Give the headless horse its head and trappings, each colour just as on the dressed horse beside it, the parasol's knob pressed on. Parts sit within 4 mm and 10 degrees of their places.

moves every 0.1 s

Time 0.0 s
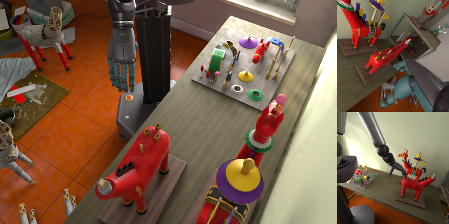C554 R471647396500600500498500400096t515488623i521606624m504606625r487607622l472604602e486519463

R499499501
B500499503
B501497510
B502494521
B503492532
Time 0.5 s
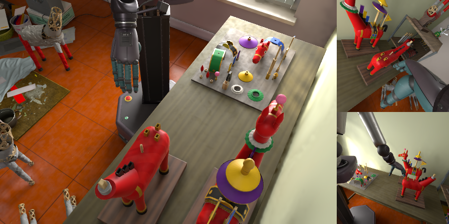C554 R474647396500600500501500400096t515488623i521606624m504606625r487607622l472604602e486519462

R499500501 B504489542
B505487552
B506484560
B507483567
B508481572
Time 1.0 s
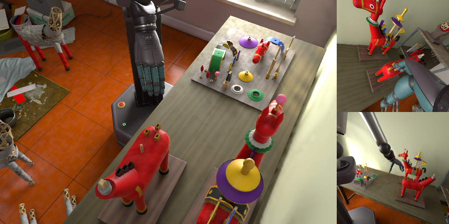C554 R492647394500600500523500403096t515488623i521606624m504606625r487607622l472604602e489519462

B509480577
B509479580
B509479582
B509479583
B509479582
